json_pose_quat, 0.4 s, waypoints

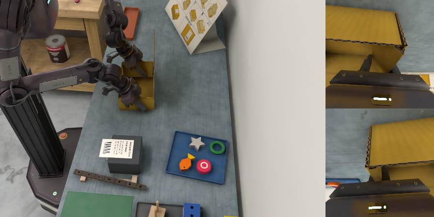R 413 -103 23, 53 -5 -85, 9 100 0, 9. L 428 92 37, 54 -5 -84, 8 100 -1, 44. Base. Camera 405 -955 1020, 7 64 -77, 100 -8 2
{"right": {"position": [0.413, -0.103, 0.023], "rotation": [0.277, 0.043, 0.960, -0.012], "gripper": 0.009}, "left": {"position": [0.428, 0.092, 0.037], "rotation": [0.283, 0.035, 0.958, -0.014], "gripper": 0.044}, "base": [0.000, 0.000, 0.000]}

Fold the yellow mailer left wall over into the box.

{"right": {"position": [0.412, -0.105, 0.006], "rotation": [0.287, 0.046, 0.957, -0.019], "gripper": 0.000}, "left": {"position": [0.430, 0.103, 0.035], "rotation": [0.283, 0.035, 0.958, -0.015], "gripper": 0.004}}
